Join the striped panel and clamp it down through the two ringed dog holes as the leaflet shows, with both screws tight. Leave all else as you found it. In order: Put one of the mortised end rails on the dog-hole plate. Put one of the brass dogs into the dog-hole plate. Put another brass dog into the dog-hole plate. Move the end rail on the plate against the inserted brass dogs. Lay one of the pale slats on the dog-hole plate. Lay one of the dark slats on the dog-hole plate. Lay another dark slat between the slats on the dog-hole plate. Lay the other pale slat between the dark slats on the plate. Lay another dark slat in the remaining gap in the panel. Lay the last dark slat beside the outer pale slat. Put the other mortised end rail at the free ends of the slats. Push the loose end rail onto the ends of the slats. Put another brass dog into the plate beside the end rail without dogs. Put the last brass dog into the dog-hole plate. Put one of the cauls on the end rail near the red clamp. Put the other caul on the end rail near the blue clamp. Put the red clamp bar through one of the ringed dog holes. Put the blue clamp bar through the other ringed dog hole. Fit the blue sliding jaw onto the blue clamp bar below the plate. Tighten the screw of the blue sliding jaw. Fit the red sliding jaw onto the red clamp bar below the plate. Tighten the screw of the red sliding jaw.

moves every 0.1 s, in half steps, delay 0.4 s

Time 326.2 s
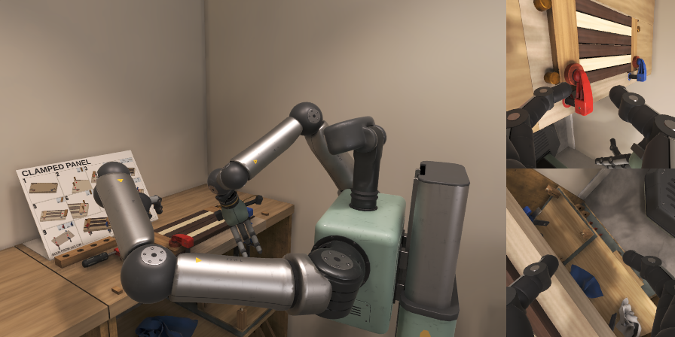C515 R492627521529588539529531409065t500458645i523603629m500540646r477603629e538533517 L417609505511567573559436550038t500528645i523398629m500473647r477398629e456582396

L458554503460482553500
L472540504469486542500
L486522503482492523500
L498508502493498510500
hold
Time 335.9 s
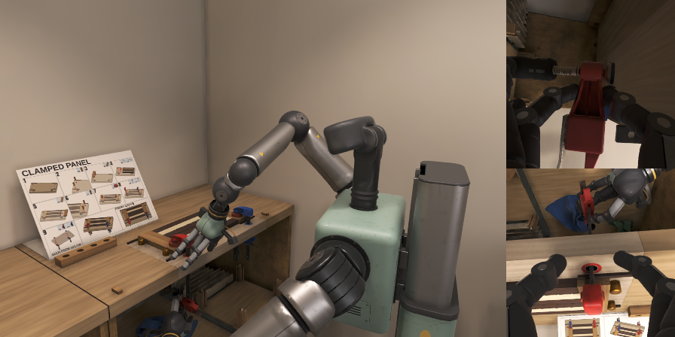C515 R458630503466591523441499419040t500469645i523603629m500527646r477603629e533540536 L438689517499488599490401488018t500518644i523422646m500483646r477423645e470652389

R474498522500500502500t500504499m500495499r500499500 L504492502492500505500
R483500515t500514496i500498501m500480493r500496503 L502488500483500511500
Rt500520492i500496503m500471486 L500486496473500516500
Rt500516494i500494504m500476489r500495504 L500482494473500516500
Rt500518493i500495504m500473488r500494505 L500480496477502514500
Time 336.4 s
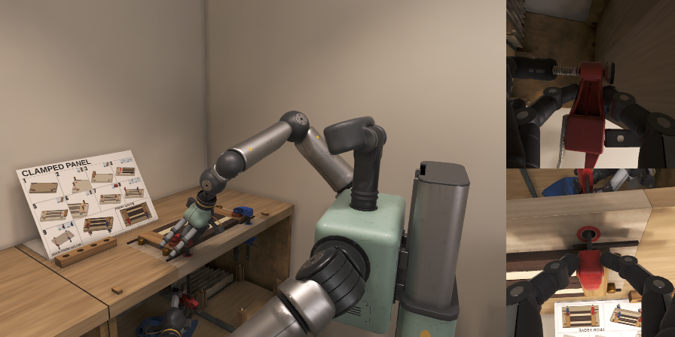C515 R448627510466591524441499419022t500478645i523601630m500519646r477602630e531542536 L438687517499490599491401490018t500518644i523422646m500483646r477423645e468649387

Rt500512496i500497502m500481493r500494505 L502478498483502511500
Rt500513495m500479491r500493504 L502474498492500505500
Rt500516494i500499500m500476489r500493504 L502472498496500504500t500483492i500500499m500540477r500499500
R504502498t500518493i500497501m500473488r500493504 L502472500
Rt500520491i500496503m500470485r500495503 Lt500487494m500543475
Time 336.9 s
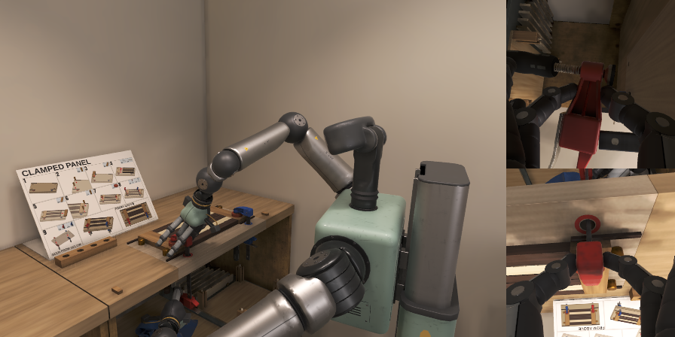C515 R447627511465591524441499419019t500480645i523590639m500517646r477596635e531542536 L438684516499511599505401511018t500516643i523422646m500480647r477423645e464636381

Rt500522490i500494504m500467483r500495503 Lt500489496
Rt500523490i500495503m500466482r500495503 L502488500
Rt500523490i500500499m500465481r500496503
Rt500518493i500502499m500472487r500497502
Rt500506498i500502499m500490497r500501499 Lt500491497m500545474
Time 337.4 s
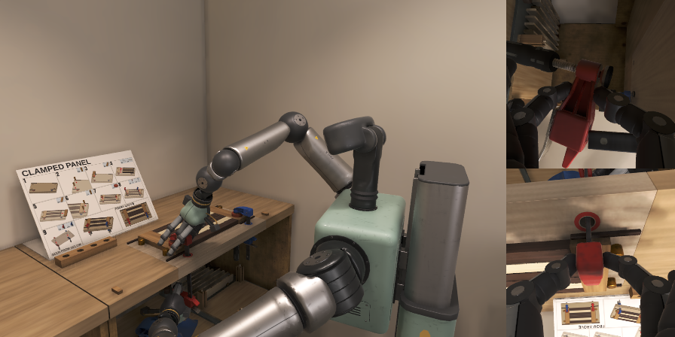C515 R447627511465590524441499419018t500481644i523587641m500517646r477586640e531542536 L438681515498514599508401514018t500511641i523422645m500475649r477422645e463634380

Rt500499500m500500501r500503498
Rm500501500r500503498
Rt500499500
Rm500500499 Lt500486494m500543474
Rt500497500m500503500
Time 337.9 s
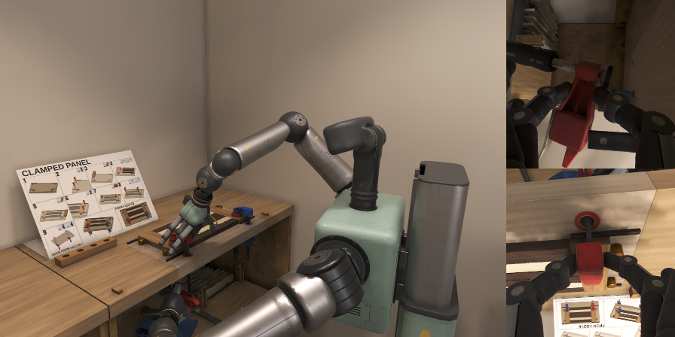C515 R447627511465590524441499419020t500480644i523585642m500517646r477582643e531542536 L438680515498513599508401513018t500511642i523422645m500476648r477422645e463634380

Rt500493500i500506496m500507500r500506497 Lt500483492
Rt500490500i500511493m500510500r500510494
Rt500488500i500511492m500512500r500511493 Lm500540476
Rt500487500i500510493m500513500r500510493
Rt500487500i500508493m500513500r500508494
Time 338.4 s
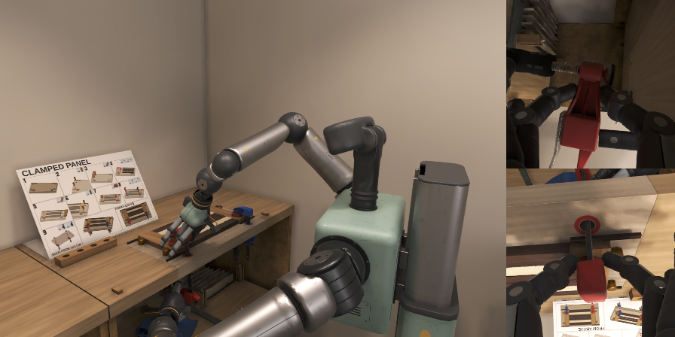C515 R447628511465591524441499419024t500478645i523585642m500520646r477585641e531542536 L438679515499514599507401514018t500516644i523422645m500481646r477422645e463634380

Ri500506495r500506495
Rr500504497
Ri500502498
Ri500501499r500501499
L502498500
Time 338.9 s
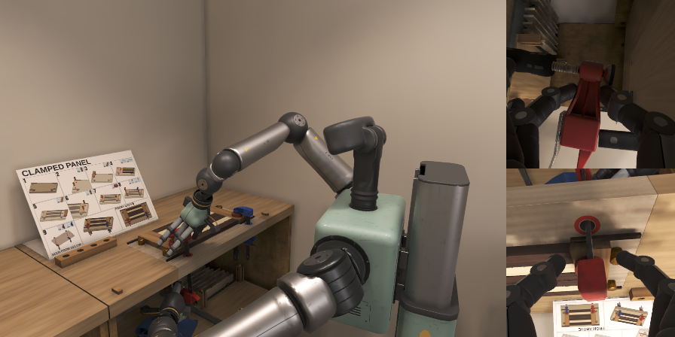C515 R447628511465591524441499419058t500462645i523599632m500537646r477599632e531542536 L438680515499514599507401514018t500516644i523422645m500481646r477422645e463634380

L502512500
Rr500503497 L502526500
L502530500
L502528502
L504532502e499514518
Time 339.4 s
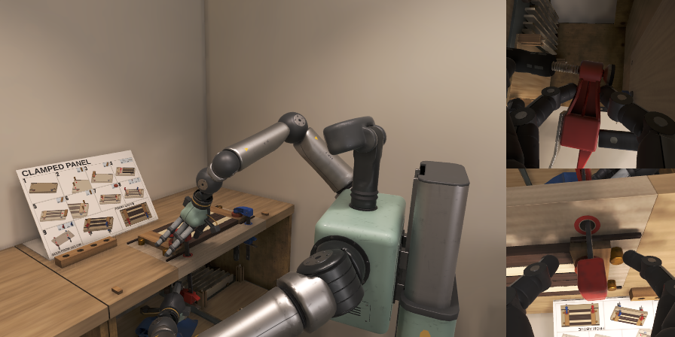C515 R447628511465591524441499419065t500458645i523602629m500540646r477600631e531542536 L438680515499514599507401514018t500516644i523422645m500481646r477422645e463634380

L504534500
L502518500
R506498498 L502506500
R521498487
R540500477
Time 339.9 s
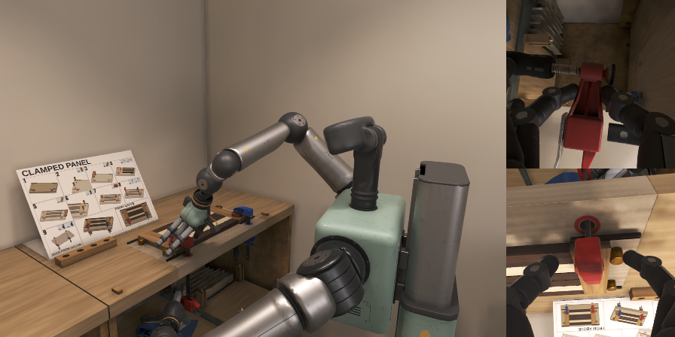C515 R447628511465591524441499419065t500458645i523602629m500540646r477601631e531542536 L438690515499514599507401514018t500517644i523422645m500482646r477422645e464638384

R556506466e510488497
R563516458498500498500e506490494
R557538462494502494500e492506499
R546554471493502491500
R535552480495500492500
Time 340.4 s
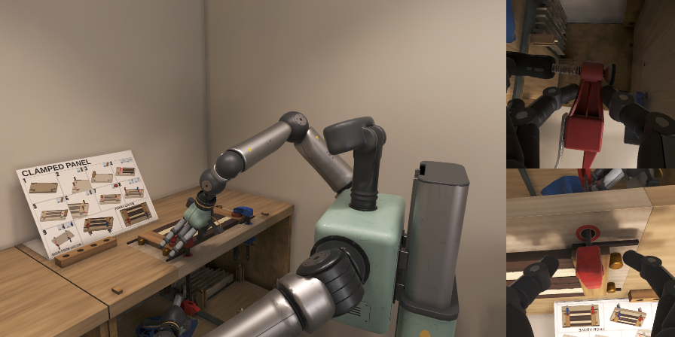C515 R452628507465591524441499419065t500458645i523602629m500540646r477601631e532540536 L438691515499514599507401514018t500518644i523422645m500482645r477422645e464639384

R525538486494500494500
R515518493496500496500
hold
hold
hold
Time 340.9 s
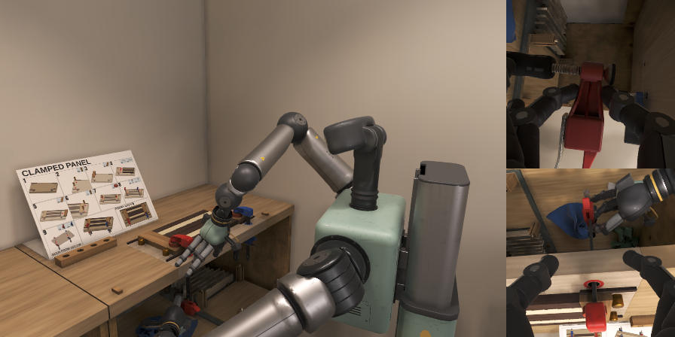C515 R465640498470593520441499419065t500458645i523602629m500540646r477601631e529544537 L438692515499514599507401514018t500518644i523422645m500482645r477422645e464639384

hold
L500500502517504487500
L498502506534510474500
L498504506538512470500t500480491
L500502506536510474500
L502502502521504483500
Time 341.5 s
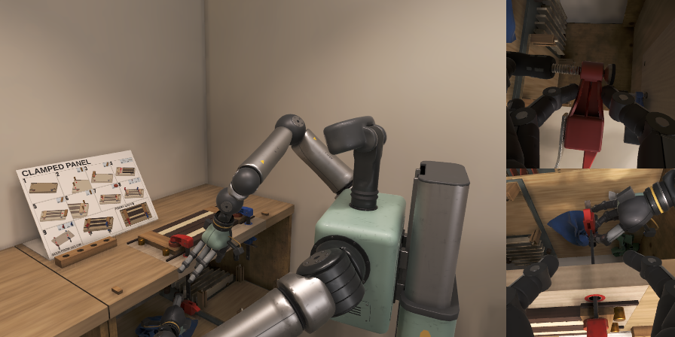C515 R466641498472594519441499419065t500458645i523602629m500540646r477601631e529544537 L438691515499514599507401514018t500518644i523422645m500482645r477422645e464639384

hold
L502494500502500500500
hold
L502498502
R500496502t500502500m500498500r500502498
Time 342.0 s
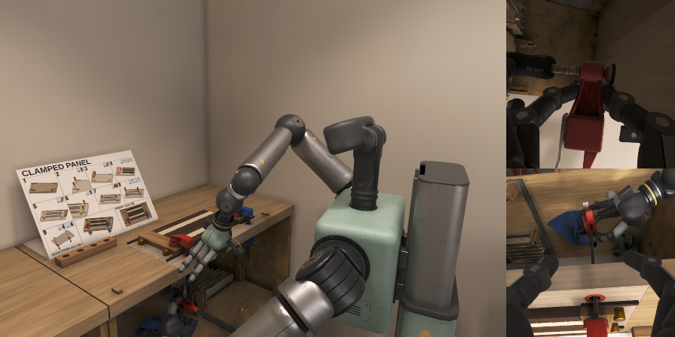C515 R466641498472594519441499419065t500458645i523602629m500540646r477601631e529544537 L437692517507485599484402486018t500518644i523422645m500483645r477422645e471655393

R491480507502500504500t500505500m500495500 L504494502506500498500
R481460513506500506500t500509500m500491500 L506488502510502499500
R473450520505500508500t500511500m500489500 L506486502
R466450526505500508500t500512500m500488500 L502482502502500500500
R462464530506500506500t500512500m500488500e507492490 L502484500
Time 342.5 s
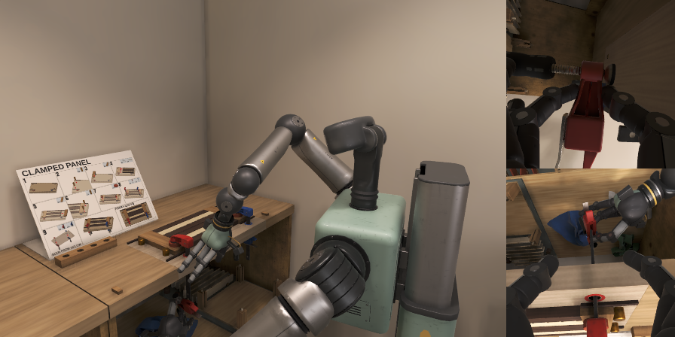C515 R465640498471594520441499419063t500458645i523602629m500540646r477600631e529543537 L437692517507483598484403484018t500518644i523422645m500483645r477422645e472656394

R460476527t500512500m500488500e501498492 L502482500
R464488526t500512500m500489500e494506498 L502484500
R468496524t500504499m500495498r500502498 L502486500
R472500522t500512496i500496504m500483493r500499500 L504490502496500502500
R475498520t500502500i500501500m500498500r500503497 L504490502492500503500
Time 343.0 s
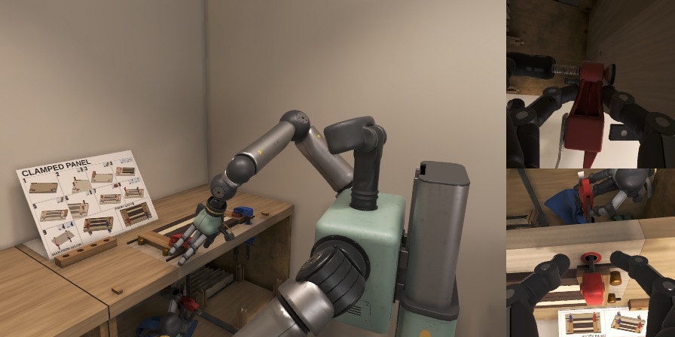C515 R456629505466591524441499419033t500473645i523602629m500524646r477600631e532540535 L438688517507479598483403481018t500518644i523422645m500483645r477422645e471656393

R485498513t500512496i500497503m500485495r500502498 L502488500483500511500
Rt500520492i500496503m500473488r500500499 L500486496475500516500
Rt500523490i500493506m500468484r500496503 L498482494473500516500m500537478
Rt500525489i500493505m500465481r500495504 L500478494475500514500
Rt500526488i500494505m500464480r500497502 L500476496483500509500
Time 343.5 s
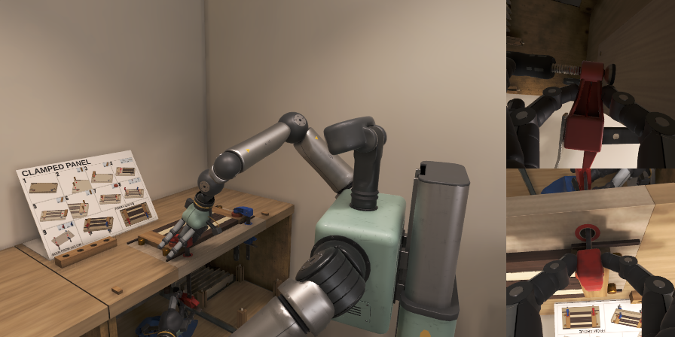C515 R448628510466591524441499419020t500479645i523601631m500517645r477597634e530542535 L438686517508482598484403484018t500518644i523422645m500482645r477422645e470653392

Rt500525488i500493505r500498501 L500472498492500505500
Ri500493504r500498501 L502472500496502502500
R504504500i500496503r500496502 L502472502498502500500t500484493m500541477
Rt500524489i500497502r500495503 L502478502
Ri500497502r500495503 Lt500488495m500544475
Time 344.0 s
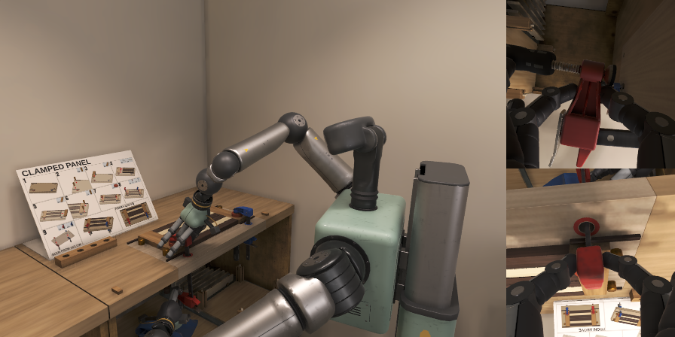C515 R447628511465591524441499419018t500481644i523593637m500517646r477591639e530542535 L438684515508505600498400505018t500516643i523422645m500481646r477422645e464639384

R504508500500500500500i500499500r500495503
L500488502t500484491m500543477
Rt500518492i500501500m500471486r500498501
Rt500506498m500489497r500501499
Rt500499500i500499501m500500501r500502499
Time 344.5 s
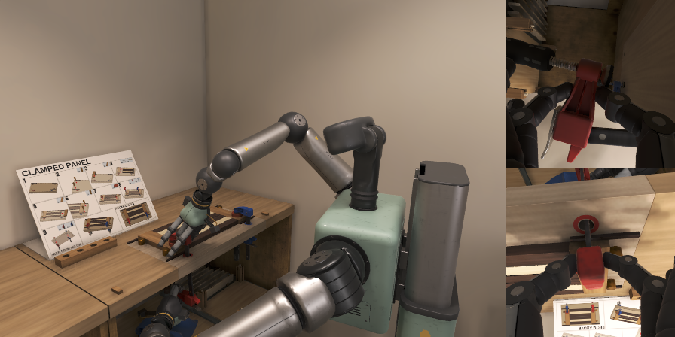C515 R447627511465590524441499419018t500481644i523586642m500517646r477585642e531542535 L438681515509507599501400507019t500513642i523422645m500476648r477422645e463636383

Rm500501500 Lt500487494
hold
Rt500499500m500500499
Rt500497500m500502500 L504500498
Rt500492500i500505496m500507500r500506496
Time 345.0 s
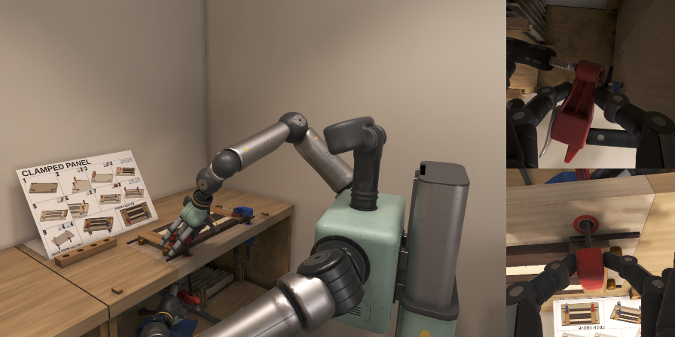C515 R447628511465590524441499419021t500479644i523586642m500518647r477584643e530542535 L437679516509506599501400506017t500511641i523422645m500476648r477422645e463636383

R504498500t500488500i500507495m500512500r500511493
Rt500487500i500509494m500513500r500514490
Rt500487500i500511492m500512500
Rt500488500i500509493m500511500
Rm500508500r500504497
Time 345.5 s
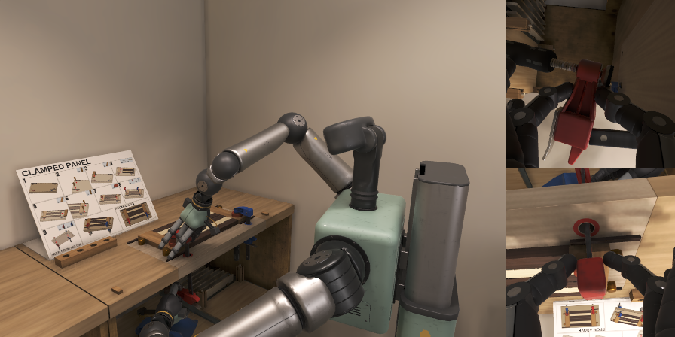C515 R447629511465591524441499419031t500475644i523587641m500523646r477587641e530542535 L437679516509506599500400506017t500512642i523422645m500477648r477422645e463636383

Ri500504496
Rr500504497
Ri500502498r500504497
Ri500504496 L502498500
Ri500504496 L502510500
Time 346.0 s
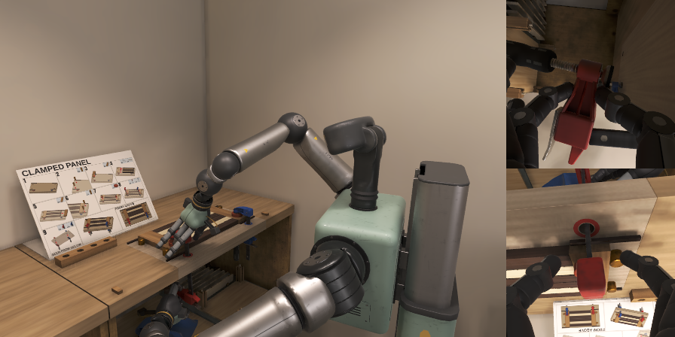C515 R447629511465591524441499419063t500459644i523600631m500539646r477598633e530542535 L437680515509507599500400507017t500512642i523422645m500477648r477422645e463636383

L502524502
L502532502
L502534500
L502534498t500483492m500540478
L504532500
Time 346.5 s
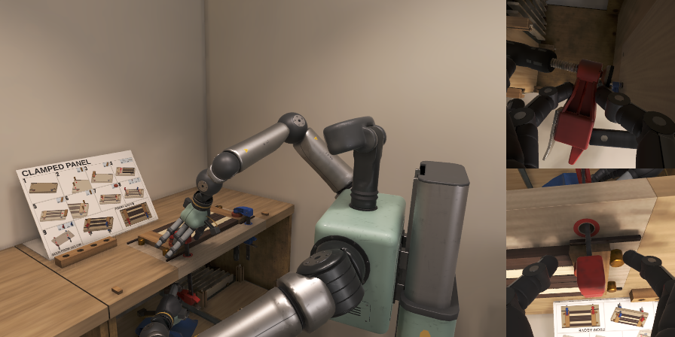C515 R447629511465590524441499419065t500457644i523599632m500540646r477602630e530542535 L437681515509507599500400507017t500512642i523422645m500477648r477422645e463636383

L504518500t500481491
R506498498 L502504500
R521498487
R538500476
R554506466 L502496500
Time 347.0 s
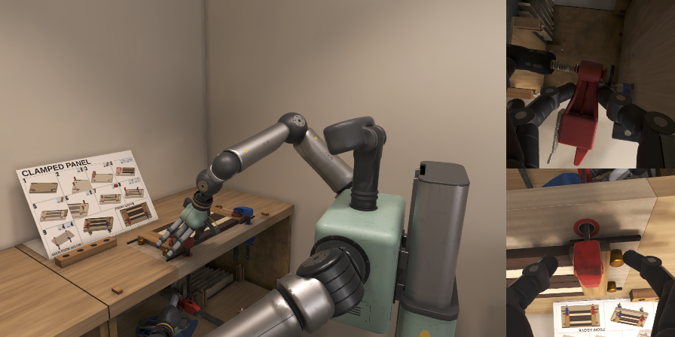C515 R447629511465590524441499419065t500457644i523599632m500540646r477603629e530542535 L438690516509507599499400507017t500514643i523422645m500479647r477422645e464642387

R563514458498500498500e506492496
R559534464494500494500e498502500
R550550471493500491500
R535548480493500491500
R525536488494500494500
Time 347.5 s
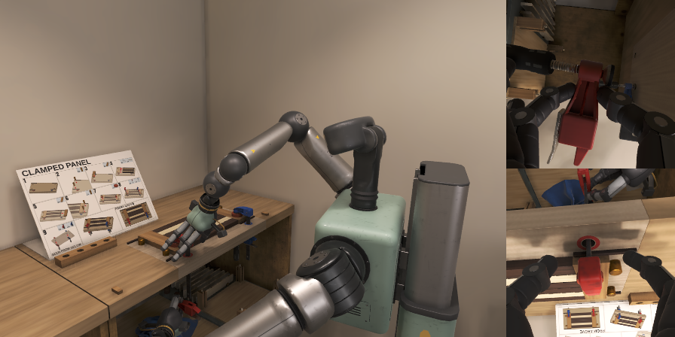C515 R456630504465590524441499419065t500457644i523599632m500540646r477603629e532540535 L437691515509507599499400507017t500514643i523422645m500479647r477422645e464642387

R515520493498500496500
hold
hold
hold
hold
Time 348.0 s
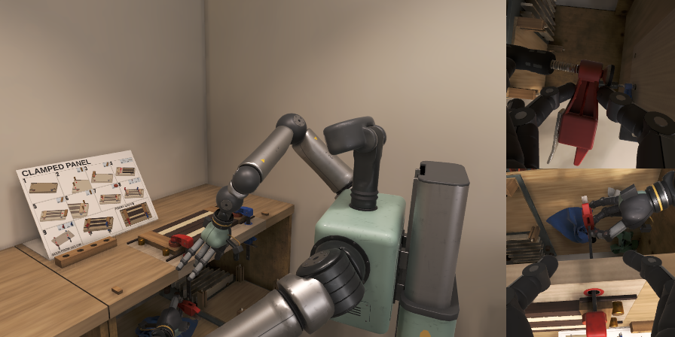C515 R466641498471594520441498419065t500457644i523599632m500540646r477603629e529544537 L437691515509507599499400507017t500514643i523422645m500479647r477422645e464642387

hold
L502498504513506489500
L499498508526514478500
L499500510530516474500
L499498510528514476500
L504500504515508485500
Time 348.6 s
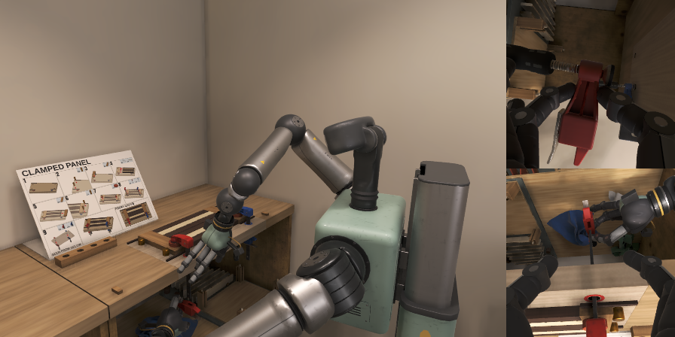C515 R466641497471594520441499419065t500457644i523599632m500540646r477603629e529544536 L437691516511502599496400503017t500514643i523422645m500479647r477422645e465644388

hold
R504498500 L502496500
L502496502500500500500t500481490m500539479
R500496502t500502500i500504497m500498500
R491478507502500504500t500505500m500495500 L502492500498498500500
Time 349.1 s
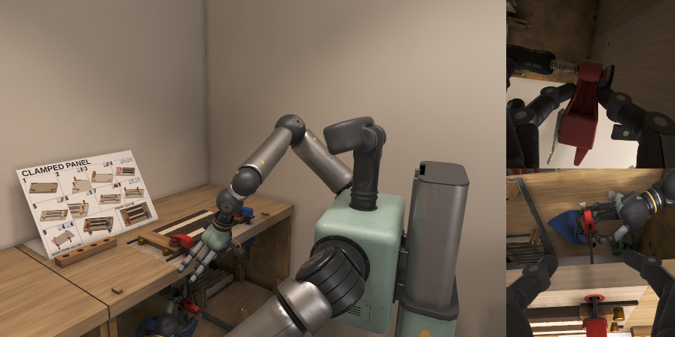C515 R466641498471594520441499419065t500457644i523599632m500540646r477603629e529544536 L437691517519482596479403486017t500514643i523422645m500479647r477422645e470656398

R481460515504500506500t500509500m500491500 L500486498496498498500
R473450520505500508500t500511500m500489500 L502484498
R464450526505500508500t500512500m500488500 L504486500498500500500
R462462530504500506500t500511500m500488500e506492494 L502484500
R462478530t500511500m500488500e500498494 L502482500
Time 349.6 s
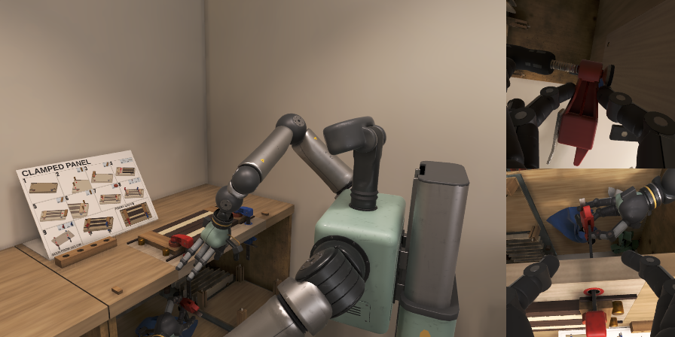C515 R464638499470593521441499419060t500460644i523602630m500538646r477603629e530543536 L437690517519483597478403487017t500514642i523422645m500479647r477422645e470655398

R464490528502500502500t500511500m500489500e492506497 L502484500
R468496524t500510500m500495500 L502488500
R472498522t500504500m500496500 L504488502496500502500
R477496518m500494498 L504488502492500503500
R485498511t500510496i500497503m500480492r500495504 L502486500483500511500
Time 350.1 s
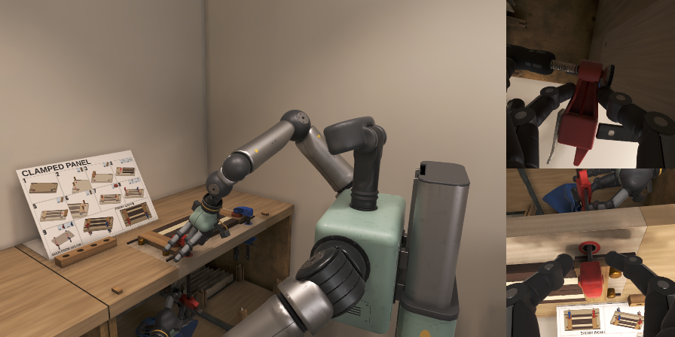C515 R452629507465591524441499419025t500476645i523602629m500519647r477603629e532541535 L437686517518484597478403488017t500514642i523422645m500479647r477422645e468652394

Rt500511496i500494505m500480492r500494505 L500484498475500516500
R502498502t500512495i500494505m500481492r500494505 L500482496473500516500
Rt500514494i500494505m500478490r500494505 L500480496475500514500
Rt500510496i500494505m500484493r500494505 L500480496483500511500
Rt500513495i500494505m500480491r500493505 L502480496492502505500e488466495
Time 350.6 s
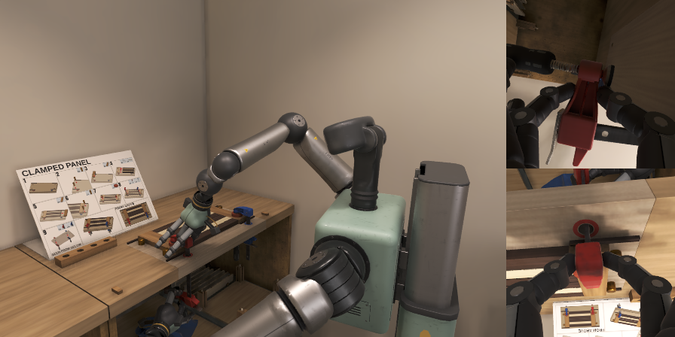C515 R447629510465591524441499419019t500479645i523600631m500516646r477599632e530542535 L437684517519498598485401500017t500514642i523422645m500479647r477422645e464643390

Rt500511496i500494504m500483493r500493504 L502480498496502502500e492476499
Rr500495503 L502478500498500502500
Ri500497502r500494503 L502486500
Ri500496502r500493504
hold
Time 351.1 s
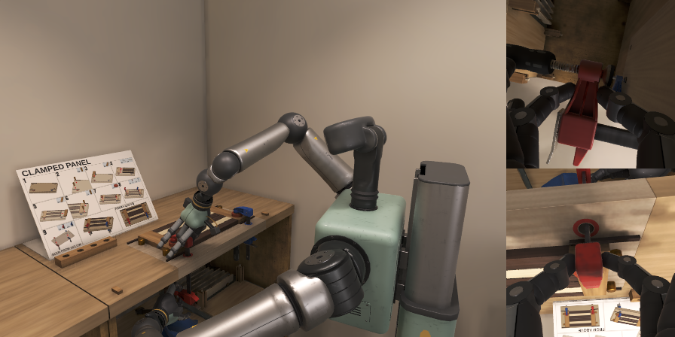C515 R447628511465591524441499419019t500479644i523591639m500516646r477589639e530542536 L437680516519512597494401514017t500514642i523422645m500479647r477422645e460631386

Ri500497502r500495503
Ri500496502 L504496502
R504500502 L504488500500500502500
R504504502i500498501 L504480500
Rt500513495i500498501m500481492r500500499 L504476500
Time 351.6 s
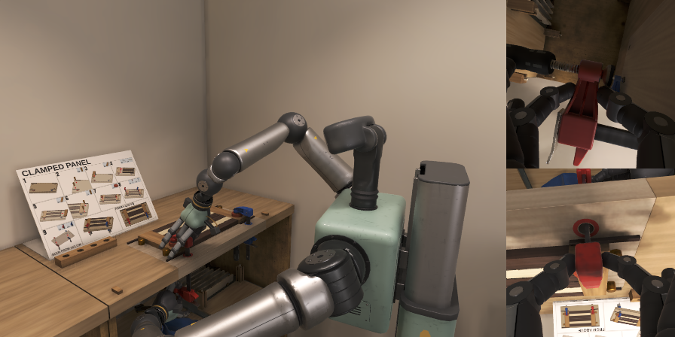C515 R447629510465590524441499419019t500479644i523586642m500516646r477581644e530542536 L437678516519513597494401514017t500514642i523422645m500479647r477422645e460630386

R502502500t500515494i500498501m500477490 L504476500
Rt500518493m500474488 L504480500
Rt500520492m500470485r500499501 L502484500
Rt500522490i500499500m500467482 L502490500
Rt500524489m500464480r500498501
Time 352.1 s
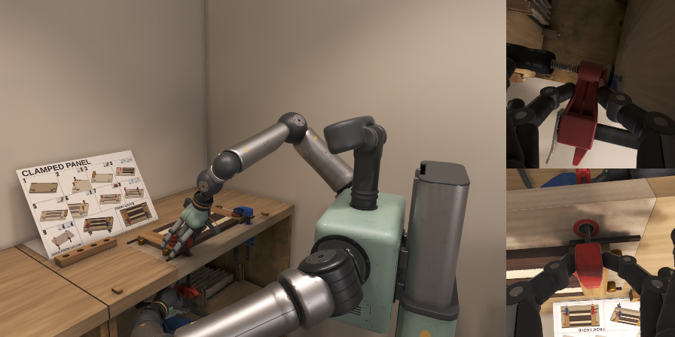C515 R447629511465590524441498419019t500479644i523581644m500516646r477579645e530542536 L437674516518513597495401514017t500514642i523422645m500479647r477422645e460628384

Ri500498500 L504500500
Ri500498501 Lt500481490m500538480
Rt500524489 L502502500
L502504500
hold
hold
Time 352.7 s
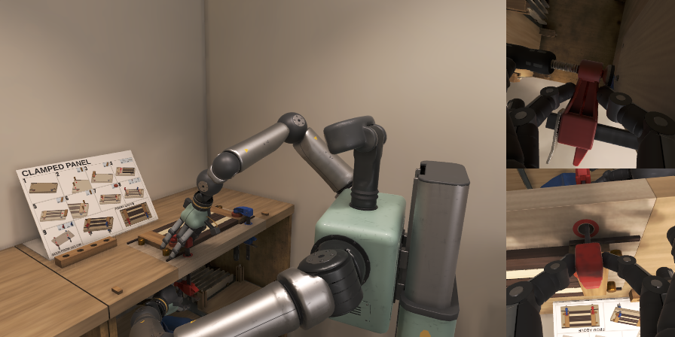C515 R447629510465590524441498419018t500480644i523578645m500516646r477577645e530542536 L437672516518513597495401514017t500514642i523422645m500479647r477422645e459627384

Lt500485493m500529487
L504504502t500495498m500511497
Lt500501500m500499500
hold
L502502500m500499500
Lt500500499m500499500
L502500498t500502500i500498499m500497500r500498499
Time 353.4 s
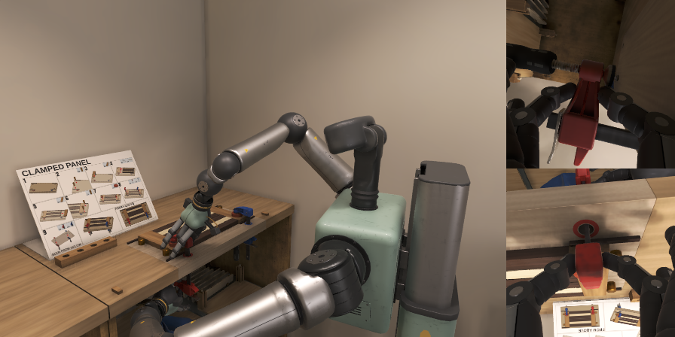C515 R447629510465590524441499419018t500480644i523578645m500516646r477577645e530543536 L438672516519513597495401514019t500516643i523422645m500479647r477422645e459628384

L500500494t500508501i500491496m500494500r500491495
L496498472500500496500t500511501i500487493m500495499r500486492
L491498449503498486500t500511502i500483490r500486492
L493514453507496458500t500506501i500485490r500487491
L494536470513496431500t500502501i500490492r500489492
Rt500522490m500467482 L497550480515494419500i500494495r500492493
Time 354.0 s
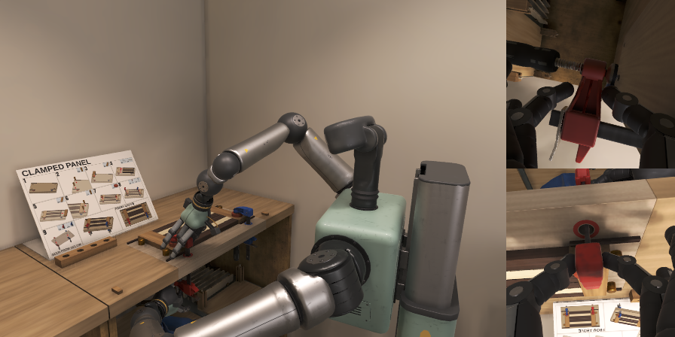C515 R447629510465590524441499419018t500480644i523578645m500516646r477577645e530543536 L437673513519513597494401514032t500523643i523415641m500473647r477415641e460628382

Rt500523490m500466481 L499554488514494415500i500496497r500495496
Rt500524489m500464480 L500554502514494415500r500498498
L501558518516494415500i500499499r500497497
L502558526516494415500
L504558532514494417500
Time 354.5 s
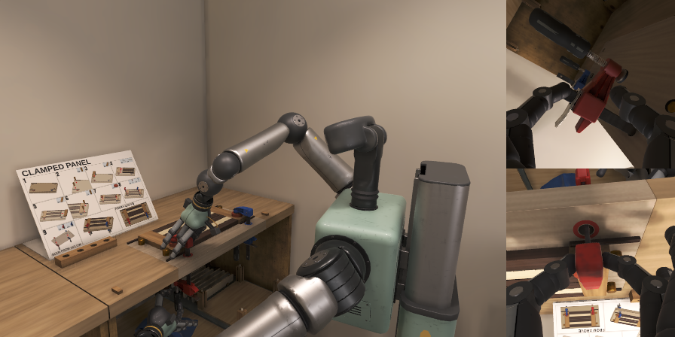C515 R447629510465590524441499419018t500480644i523578645m500516646r477577645e530543536 L435682504515492598437423503039t500529645i523398630m500472647r477400631e468645380

L501540540510494435500r500497497
L501524548507494452500
L499504546504496474500
L499492540r500497498
L498492524
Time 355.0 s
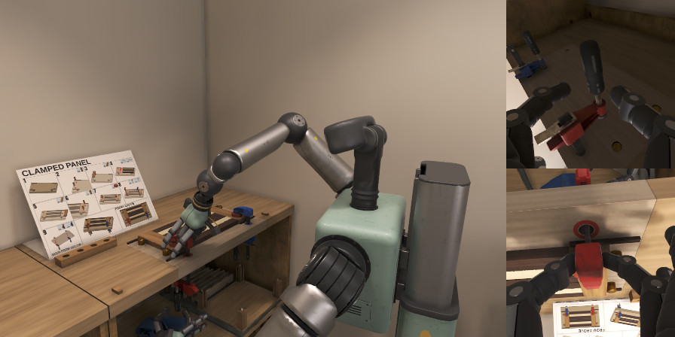C515 R447629510465590524441499419018t500480644i523578645m500516646r477577645e530543536 L435696510498475597402483494039t500529645i523398629m500472647r477400632e481665390

hold
hold
hold
L500498504500502500500t500497500m500504500
L499500508t500493500m500507500
